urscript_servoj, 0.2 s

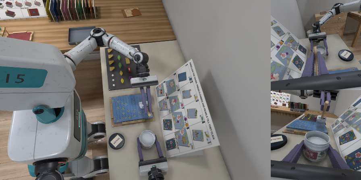R joints 74 64 -93 100 -21 49 -95, 443 -103 18, 2 95 -31, 100 -2 0, 78. L joints 87 48 -79 102 -47 51 -50, 462 6 138, -1 -88 -47, -100 1 -1, 11. Torso joints 206. Base. Camera 319 -290 898, 12 48 -87, 98 -18 3
servoj([1.2951, 1.1157, -1.6163, 1.7530, -0.3616, 0.8478, -1.6556]) # right
rq_move(100) # right
servoj([1.5141, 0.8464, -1.3794, 1.7808, -0.8230, 0.8946, -0.8765]) # left
rq_move(234) # left
set_torso([0.206])
set_base([0.000, 0.000, 0.0000])

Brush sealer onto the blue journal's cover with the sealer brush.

servoj([1.2915, 1.1119, -1.6190, 1.7490, -0.3639, 0.8462, -1.6585]) # right
rq_move(118) # right
servoj([1.4715, 0.9852, -1.3440, 1.7849, -0.7452, 1.0007, -0.9985]) # left
rq_move(255) # left
set_torso([0.208])
set_base([0.000, 0.000, -0.0002])
